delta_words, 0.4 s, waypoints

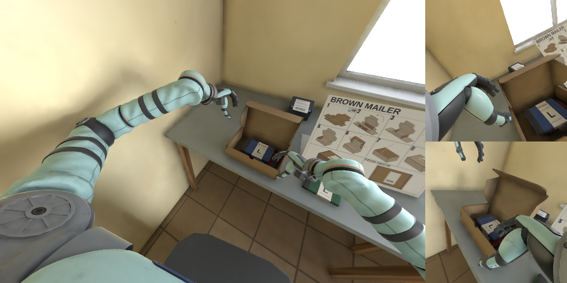R 216 478 286, -46 88 11, 12 -6 99, 57, tips 13 4 105, 18 74 105, 3 74 106. L 62 349 454, 43 90 -1, -46 21 -87, 48, tips 13 -9 104, 18 -70 105, 3 -70 105. Base. Head 21 44. Camera 606, -2 76 65, 100 3 0

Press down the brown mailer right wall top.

R right 22 up 3 near 11 tipaway 3 cw 13 tipleft 3 open 11t500495500i500505500m500505500 L right 48 up 14 away 2 tipnear 1 cw 2 tipleft 7 open 3t500502500i500499500m500498500 B500500500 E501500
